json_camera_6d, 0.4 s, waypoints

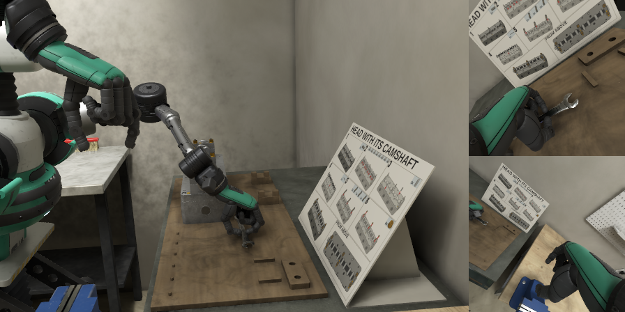R -175 -22 602, 5 97 25, 100 -6 6, 30, tips 15 16 125, 15 78 126, 6 44 74, -10 40 66, -22 39 59. L 24 197 1083, 5 96 26, -98 9 -15, 2, tips 18 -34 106, 18 -58 107, 6 -44 65, -10 -41 58, -22 -41 52. Base. Camera 1341, -5 -97 -26
{"right": {"position": [-0.175, -0.022, 0.602], "rotation": [-0.069, -0.251, 0.966, 0.997, -0.063, 0.055], "gripper": 0.030, "thumb": [0.015, 0.016, 0.125], "index": [0.015, 0.078, 0.126], "middle": [0.006, 0.044, 0.074], "ring": [-0.010, 0.040, 0.066], "little": [-0.022, 0.039, 0.059]}, "left": {"position": [0.024, 0.197, 1.083], "rotation": [0.166, 0.247, -0.955, -0.985, 0.090, -0.148], "gripper": 0.002, "thumb": [0.018, -0.034, 0.106], "index": [0.018, -0.058, 0.107], "middle": [0.006, -0.044, 0.065], "ring": [-0.010, -0.041, 0.058], "little": [-0.022, -0.041, 0.052]}, "base": [0.000, 0.000, 0.000]}

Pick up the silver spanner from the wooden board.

{"right": {"position": [-0.175, -0.022, 0.603], "rotation": [-0.069, -0.251, 0.966, 0.997, -0.062, 0.055], "gripper": 0.030, "thumb": [0.015, 0.016, 0.125], "index": [0.015, 0.078, 0.126], "middle": [0.006, 0.044, 0.074], "ring": [-0.010, 0.040, 0.066], "little": [-0.021, 0.039, 0.060]}, "left": {"position": [0.054, 0.209, 0.976], "rotation": [0.099, 0.256, -0.962, -0.994, 0.069, -0.084], "gripper": 0.000, "thumb": [0.018, -0.037, 0.105], "index": [0.019, -0.055, 0.106], "middle": [0.006, -0.044, 0.065], "ring": [-0.011, -0.042, 0.057], "little": [-0.021, -0.040, 0.053]}, "base": [0.000, 0.000, 0.000]}
